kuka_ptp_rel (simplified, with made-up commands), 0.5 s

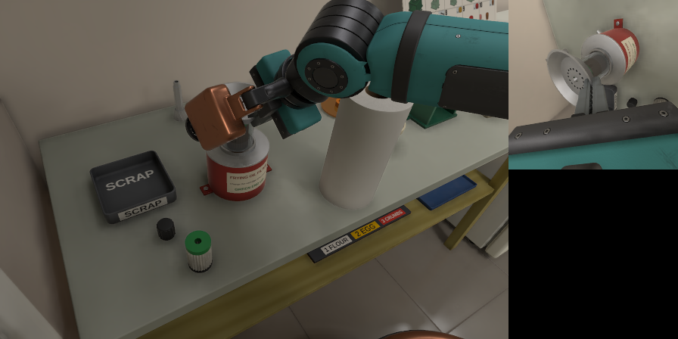R joints -54 -14 112 -19 47 -60, 442 436 193, 52 32 -79, -67 -42 -62, 2. Camera -35 499 541, 71 -9 -70, -9 -100 5

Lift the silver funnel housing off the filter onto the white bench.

PTP_REL {A1 0.12, A2 0.13, A3 -7.55, A4 1.84, A5 7.05, A6 -2.98}
GRIP(0.0)
